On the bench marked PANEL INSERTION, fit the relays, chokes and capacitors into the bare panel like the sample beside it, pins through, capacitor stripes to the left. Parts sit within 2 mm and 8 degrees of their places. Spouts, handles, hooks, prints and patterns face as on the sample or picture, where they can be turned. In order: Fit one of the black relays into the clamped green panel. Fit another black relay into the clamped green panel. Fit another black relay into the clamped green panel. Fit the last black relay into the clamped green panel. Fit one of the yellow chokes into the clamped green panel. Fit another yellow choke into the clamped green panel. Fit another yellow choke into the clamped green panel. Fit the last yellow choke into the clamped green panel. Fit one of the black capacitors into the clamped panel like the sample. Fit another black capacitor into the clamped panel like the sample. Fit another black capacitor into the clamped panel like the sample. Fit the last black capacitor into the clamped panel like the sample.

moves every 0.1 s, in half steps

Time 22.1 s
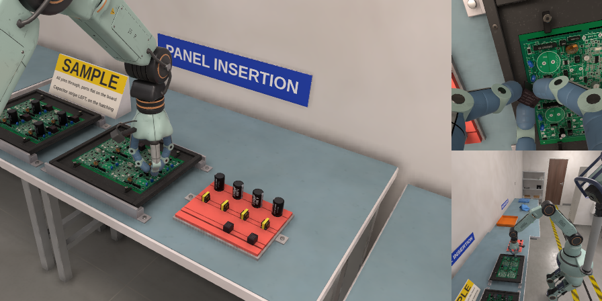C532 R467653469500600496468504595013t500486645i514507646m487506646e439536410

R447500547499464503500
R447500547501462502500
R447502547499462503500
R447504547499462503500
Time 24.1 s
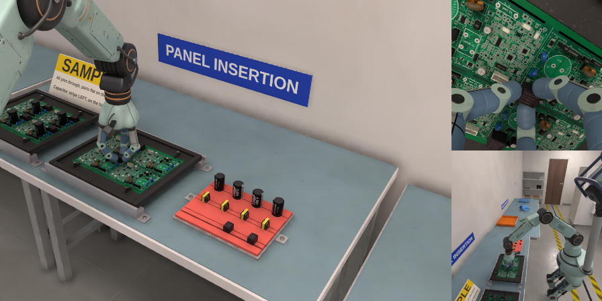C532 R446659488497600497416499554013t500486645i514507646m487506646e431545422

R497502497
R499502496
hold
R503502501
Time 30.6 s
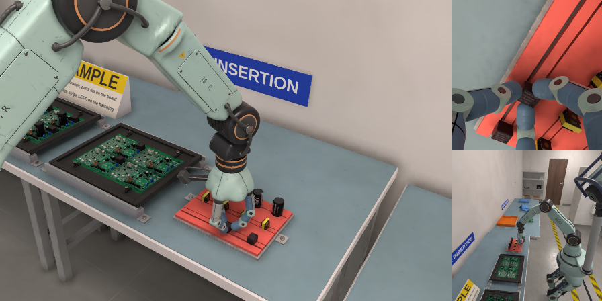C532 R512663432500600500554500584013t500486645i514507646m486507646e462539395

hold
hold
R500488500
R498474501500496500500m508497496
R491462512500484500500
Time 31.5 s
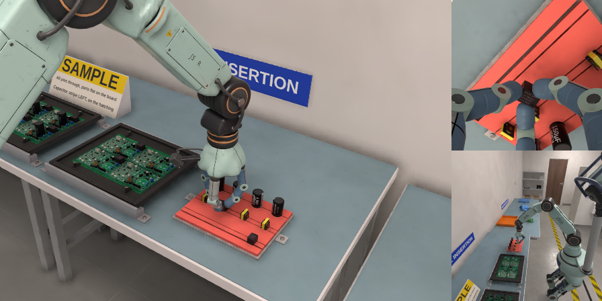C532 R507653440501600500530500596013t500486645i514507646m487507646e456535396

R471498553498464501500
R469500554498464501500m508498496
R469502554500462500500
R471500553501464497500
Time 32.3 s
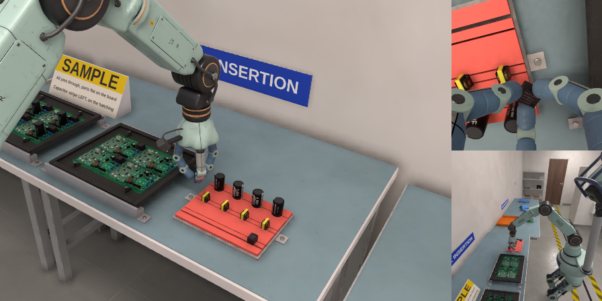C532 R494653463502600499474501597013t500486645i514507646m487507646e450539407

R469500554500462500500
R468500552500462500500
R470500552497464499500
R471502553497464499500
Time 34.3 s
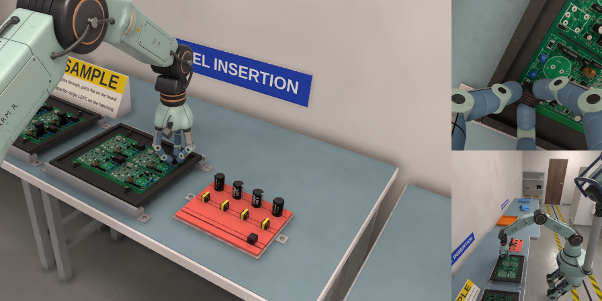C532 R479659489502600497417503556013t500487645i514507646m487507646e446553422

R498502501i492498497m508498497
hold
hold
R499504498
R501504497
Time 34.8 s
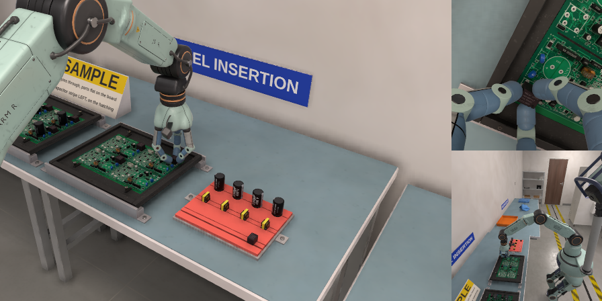C532 R479659488502600497417503556013t500487645i513507646m486507646e446553422

hold
R502504499
R501502502i492497496
hold
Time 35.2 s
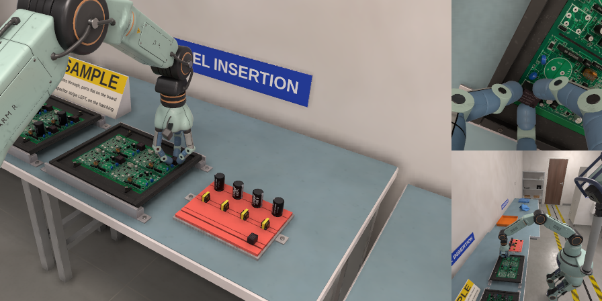C532 R479659488502600497417503556013t500487645i514507646m487507646e446554422

hold
hold
R500502500
Rt500502499i493498497m506499497
Rt500501500i498499499m502500499
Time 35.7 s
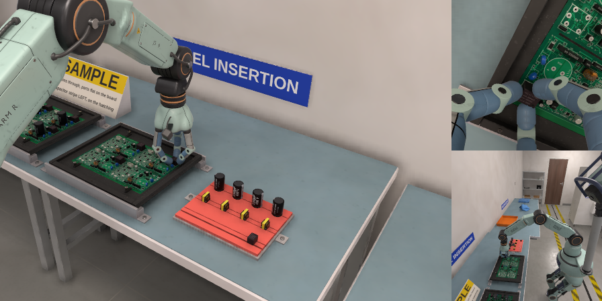C532 R479660488502600497417503555013t500487645i514507646m487507646e446554422

Rt500499500i501501500m499501500
Rt500497500i503502500m497502500
Rt500496500
Rt500497500
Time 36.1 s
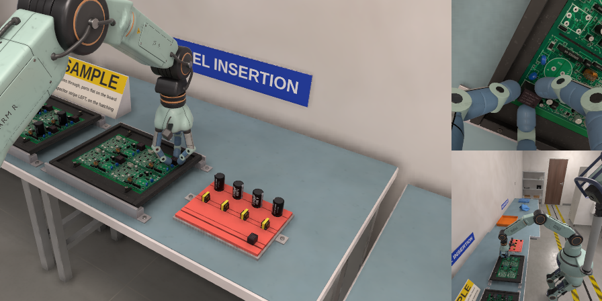C532 R479660488502600497417503556019t500484645i516508646m484509646e446554422

Rt500498500m498501500
Rt500498500i501501500
Rt500498501
Rt500498501
hold
R500498500
R500486500
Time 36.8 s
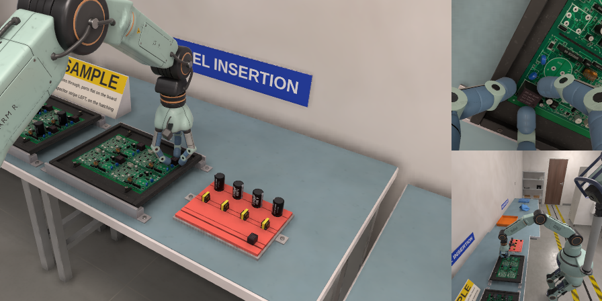C532 R479659488502600497417503556024t500480646i518510646m482510646e446554422

R503472497500502500500t500496500i503502500m497502500
R515466477500516500500
R529470457500530500500
R538482446502536499500
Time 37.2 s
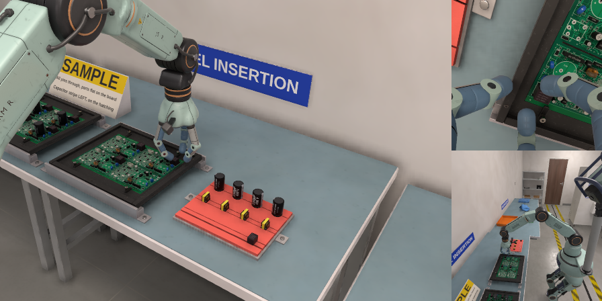C532 R483653482501600497426503567031t500477646i520511646m480511646e446549418

R541494442502538499500
R543498442500538500500
R542500440500536500500
R542500440502536499500
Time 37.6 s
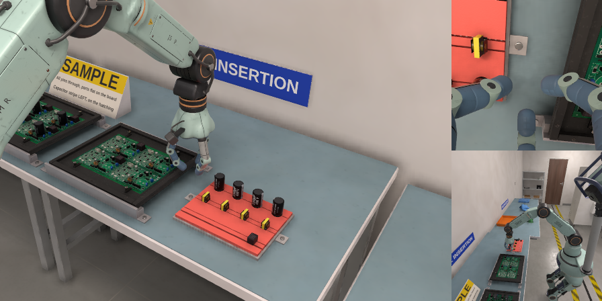C532 R492653469501600498448502585031t500476646i521511646m479512646e450543411

R540500441500536500500
R541500442500536500500
R541500442500536500500
R540500441500538500500
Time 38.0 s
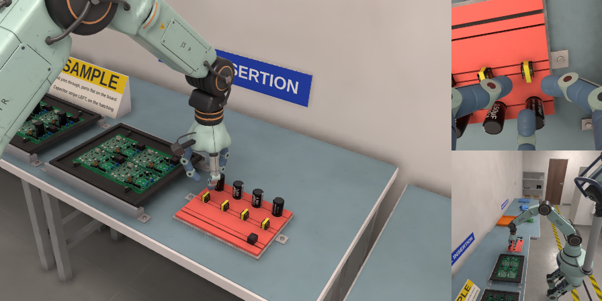C532 R502652456500600499474501596031t500476646i521511646m479512646e454540405

R540500441500538500500
R542500440499536498500
R543500442501536497500
R541500442502536499500
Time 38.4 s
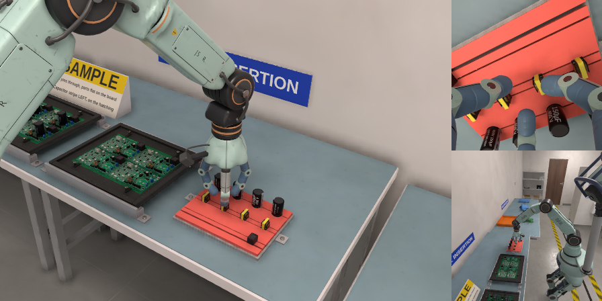C532 R511653443501600499502501600031t500476646i521511646m479512646e458538399

R540500441500536500500
R540500441500536500500
R541502442500538500500
R541508442500538500500
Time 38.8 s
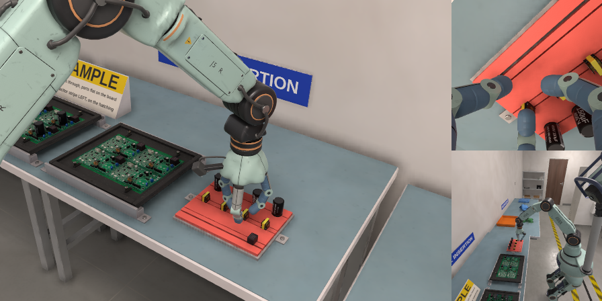C532 R519653431500600500530500595031t500476646i521511646m479512646e462537393

R536516446500536500500
R525522463500536500500
R513522483500534500500
R504514494500520500500
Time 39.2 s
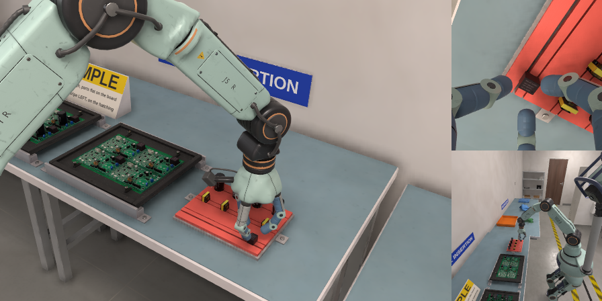C532 R524657424500600500553500585031t500476646i521511646m479512646e466539390

hold
hold
R500500500
R500502500
R500514500
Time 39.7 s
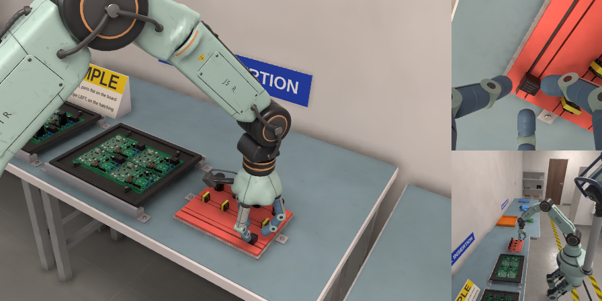C532 R524658424500600500554500584031t500476646i521511646m479512646e467539391

R500524500
R500524500
R500518500
R498510501
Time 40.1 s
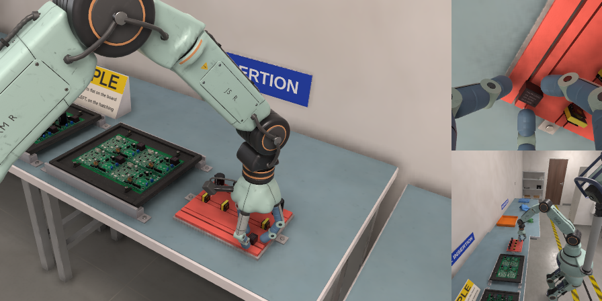C532 R524663424500600500554500584031t500476646i521511646m479512646e468541392

hold
R500500500
Rt500505500i496498500m505498500
Rt500511500i490495500m510495500
Rt500511500m510494500
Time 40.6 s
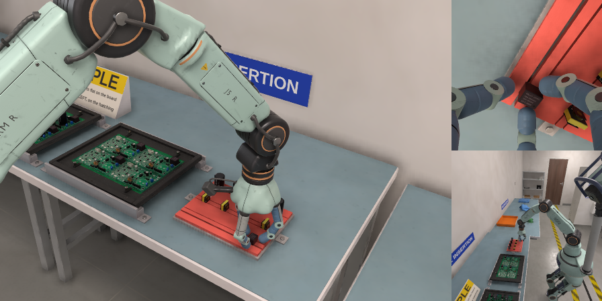C532 R524663424500600500554500584023t500481646i517510646m483510647e468542392

Rt500502499i497499499m503498499
Rt500502498i495497496m506497496
Rt500502498i494497496m506497496
Rt500504499i493496497m507496497
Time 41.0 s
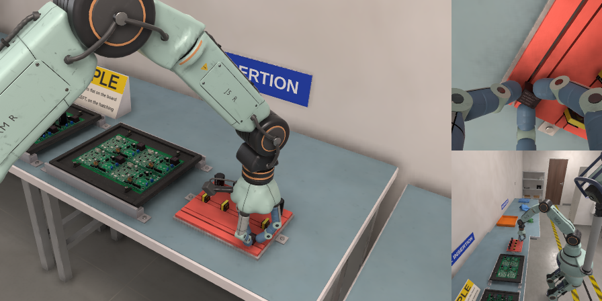C532 R524663424500600500554500584014t500486645i514507645m486507646e468542392

hold
Rt500503499m507497497
Ri493498497
hold
R500498500
R500486500
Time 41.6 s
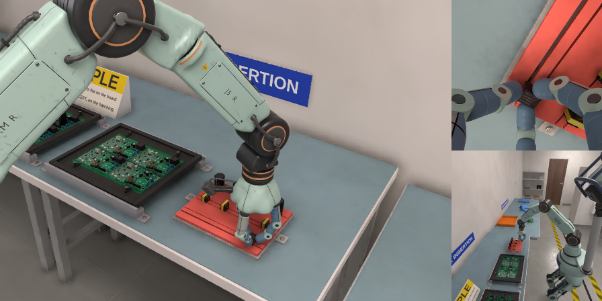C532 R524663424500600500554500584013t500487645i514507646m487507646e468542392

R499472503500496500500
R485462512499484498500m507498497
R473458525499470498500
R460470536499464498500
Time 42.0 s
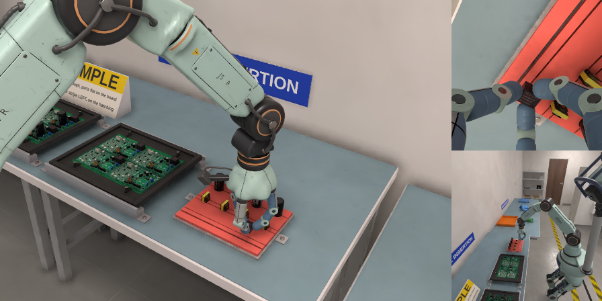C532 R521655426501600500543500590013t500487645i514507646m487507646e464537391

R452486543498464501500
R447494547498462501500
R447498547497462499500
R447500547497462499500
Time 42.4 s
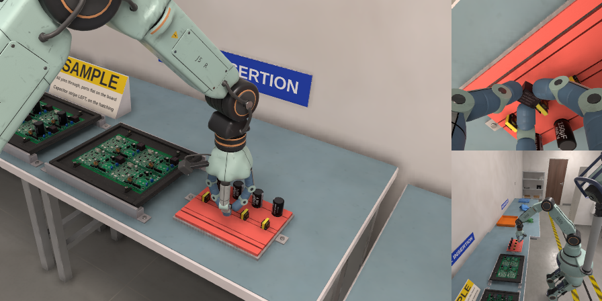C532 R510653436502600499516501599013t500487645i514507646m487507646e457534395

R449500546498464501500
R449500546500464500500
R448500545500464500500
R447500547497462499500
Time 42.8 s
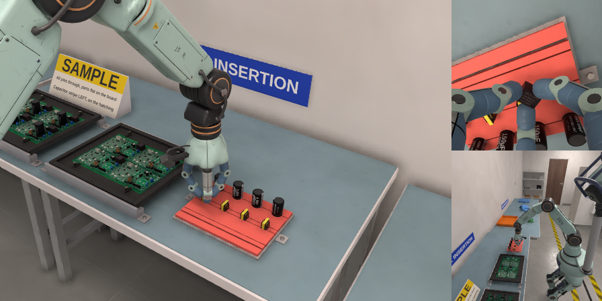C532 R499653446503600498488502599013t500487645i514507646m487507646e452534399

R449500546497462499500
R447500547498462501500
R448500545498464501500
R450500544498464501500
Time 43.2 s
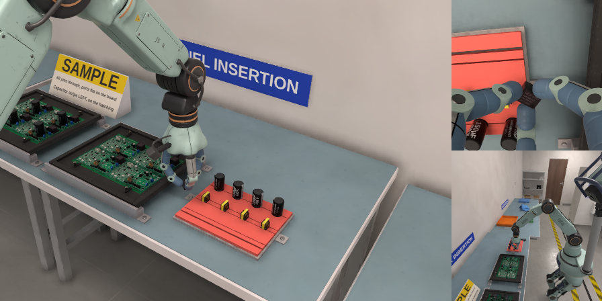C532 R487653456504600497460504592013t500487645i514507646m487507646e447534404

R449500546498464501500
R449502546497464499500
R448504545497464499500i492498497
R450508544498464501500
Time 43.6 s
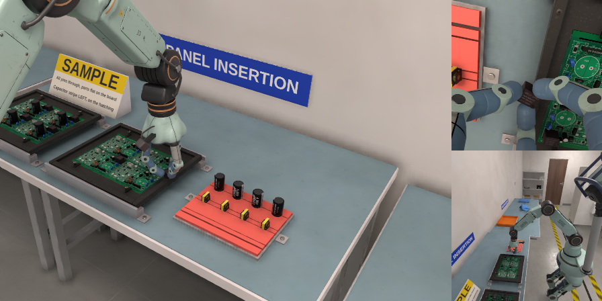C532 R476653466506600496436506577013t500487645i514507646m487507646e441536409

R457514539498462501500
R472518527498462501500
R485518512498466501500
R495510504498480501500
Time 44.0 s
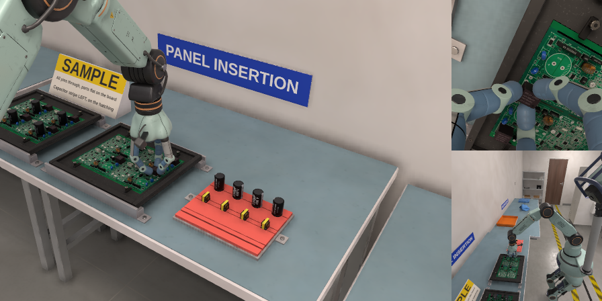C532 R469657472506600496418507556013t500487645i514507646m487507646e439539413

Rm508498497
hold
hold
R500506500501500502500
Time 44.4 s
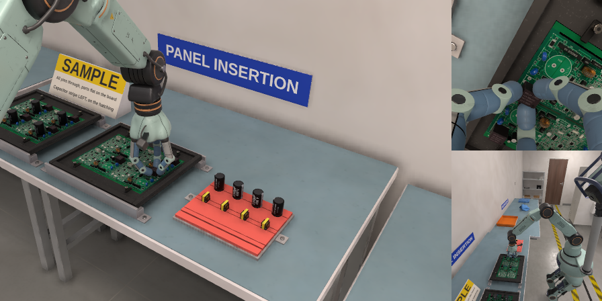C532 R469657473506600496416508554013t500487645i514507646m487507646e439539414

R502510499502498506500
R502510499
R502506499
R500504500
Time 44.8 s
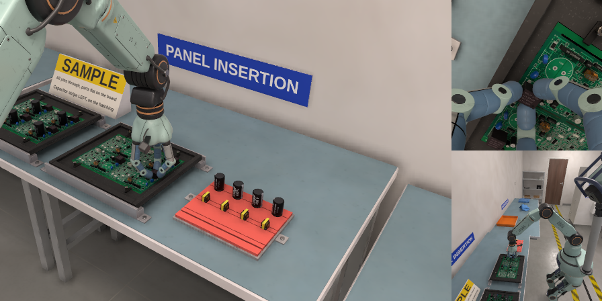C532 R469659472504600497415505553013t500487645i514507646m487507646e440540414

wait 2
R498504501
R497504499
R499504498m507499497
hold
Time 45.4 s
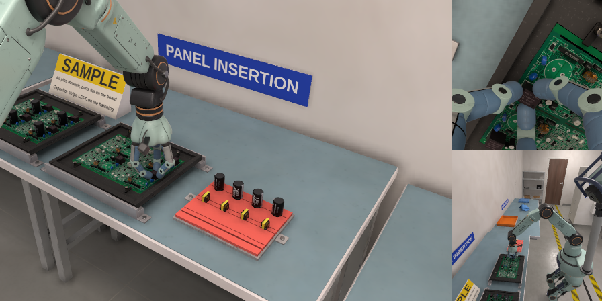C532 R469660472504600497415505553013t500487645i514507646m487507646e440540414

R504500499
R503500501
Rm508498496
R498502501
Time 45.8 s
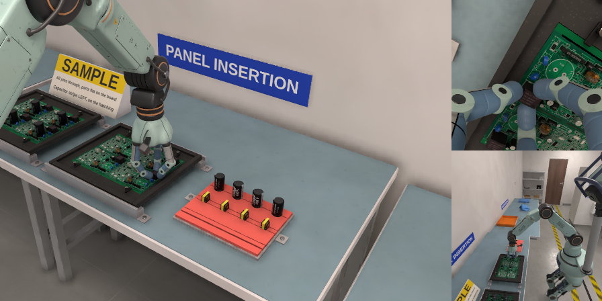C532 R469660472504600497415505553013t500487645i514507646m487508646e440540414

Ri492498497
R500500500
hold
Ri492498496
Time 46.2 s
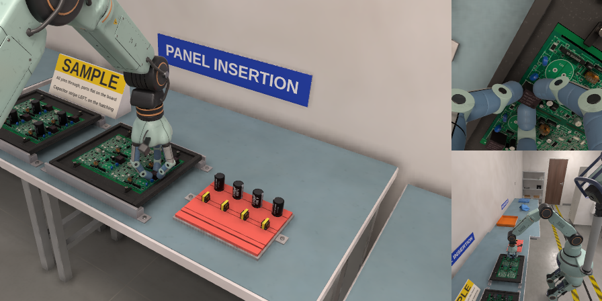C532 R469660472504600497415505553013t500487645i514507646m487508646e440540414

Rt500502499
R500502500i494498497m506498497
Rt500501500i498500500m502499500
Rt500499500i501501500m499501500
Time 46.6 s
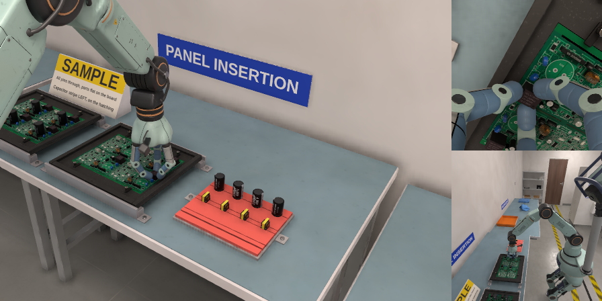C532 R469660472504600497415505553014t500487645i514508646m486508646e440541414

Rt500497500i503502500m497502500
Rt500496500
Rt500497500
hold
Rm498501501
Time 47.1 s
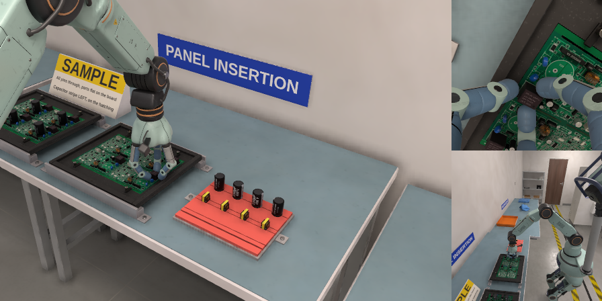C532 R469660472504600497415505553020t500483645i517509646m485509646e440541414

hold
Rm497502501
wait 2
R501494502
R501486502500502500500t500496500i503502500m493503501
R500484500500516500500t500495501i503502501
R500484500500530500500t500495501m497501500
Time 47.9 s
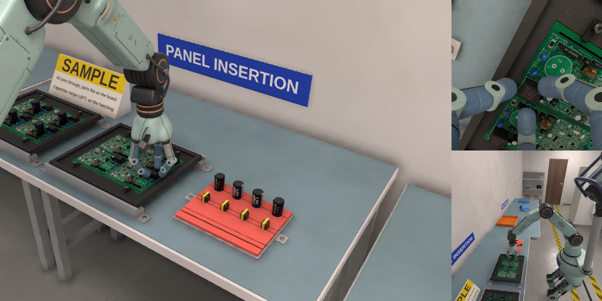C532 R469658473504600497418505557027t500480646i519510646m480512646e440540413

R504484499502536499500
R505486496502538499500i501501500m501500500
R509488495502538499500
R511490496502538499500
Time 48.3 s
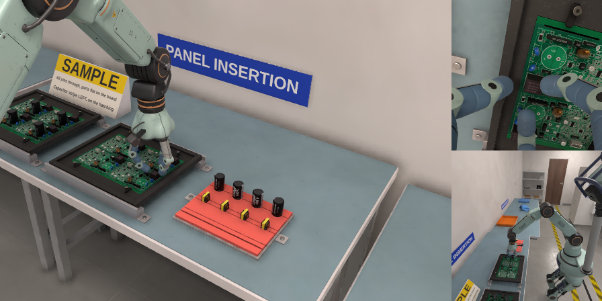C532 R470655472503600497438505578030t500477646i520511646m479512646e440538412

R512492493502538499500t500499500
R512494493502538499500
R512496493502536499500
R514496493502536499500
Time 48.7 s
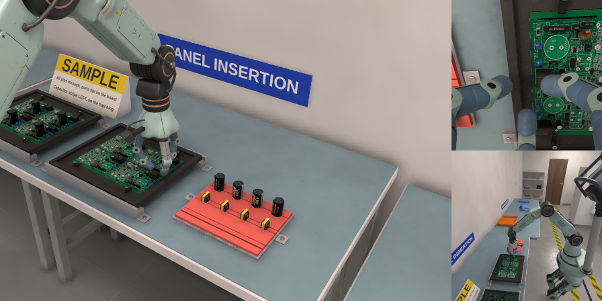C532 R473653471503600497462504593031t500476646i520512646m480512646e441537411

R516498492500538500500
R514498493500538500500
R514500493502536499500
R514500493502538499500
